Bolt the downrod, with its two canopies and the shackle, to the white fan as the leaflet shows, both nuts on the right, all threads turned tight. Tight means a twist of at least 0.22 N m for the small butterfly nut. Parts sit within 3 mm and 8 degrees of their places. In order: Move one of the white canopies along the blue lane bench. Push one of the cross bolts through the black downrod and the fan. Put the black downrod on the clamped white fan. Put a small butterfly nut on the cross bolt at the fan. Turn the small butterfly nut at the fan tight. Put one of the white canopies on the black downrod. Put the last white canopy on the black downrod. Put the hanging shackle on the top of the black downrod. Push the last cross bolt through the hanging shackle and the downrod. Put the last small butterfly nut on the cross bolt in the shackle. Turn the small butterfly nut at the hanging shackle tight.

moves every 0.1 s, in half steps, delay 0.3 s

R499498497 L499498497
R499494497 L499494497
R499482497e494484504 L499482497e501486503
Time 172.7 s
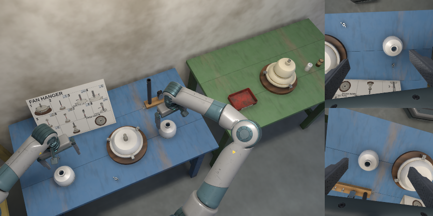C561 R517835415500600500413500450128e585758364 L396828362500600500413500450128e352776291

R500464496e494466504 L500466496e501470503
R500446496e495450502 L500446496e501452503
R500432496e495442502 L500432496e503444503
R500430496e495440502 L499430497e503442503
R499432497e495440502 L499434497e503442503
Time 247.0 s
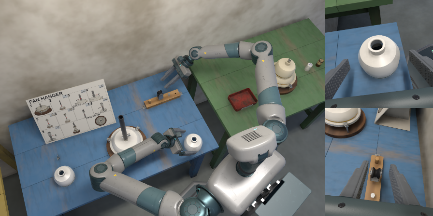C561 R509869492435570471460500592045e629791486 L548899414565571528540500408128e444826342

L524534510
L519524506
L512516503
hold
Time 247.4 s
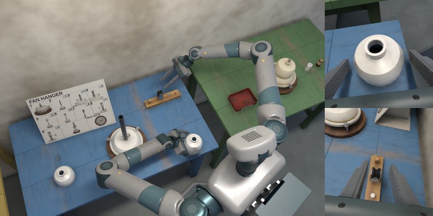C561 R509869492435570471460500592045e629791486 L553907416565571528540500408128e449831346

hold
hold
L502498496500500500460
L502498496500500500460
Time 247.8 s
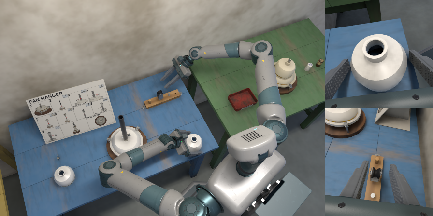C561 R509869492435570471460500592045e629791486 L555910417565571528540500408128e450833347

L502498496500500500460
L501498498500500500460
L501494498500500500490
L501478498500500500490
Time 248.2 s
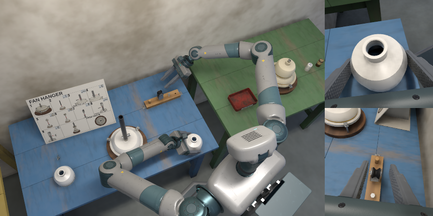C561 R509869492435570471460500592045e629791486 L555910417565571528540500408102e450833347

L501458498500500500490
L501434498
L499418497e484450506
L500418496e484448506
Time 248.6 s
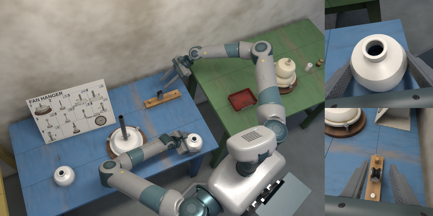C561 R509869492435570471460500592045e629791486 L555908417565571528540500408102e450832347

L500426496e486450507
L502452496
hold
L501490498
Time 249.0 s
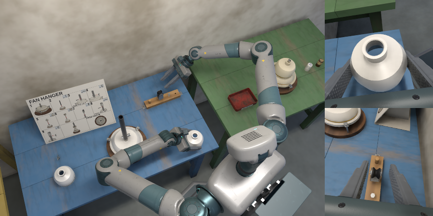C561 R509869492435570471460500592045e629791486 L555896417565571529540500409102e447824348

hold
hold
hold
L480474500
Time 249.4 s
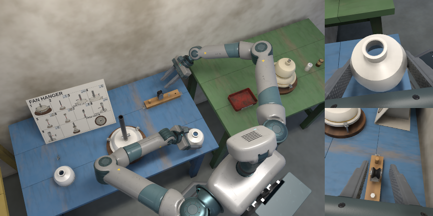C561 R509869492435570471460500592045e629791486 L555892417565571528540500408102e447822348

L456446501
L427408504
L408382503
L395364502
L392356499e456412428
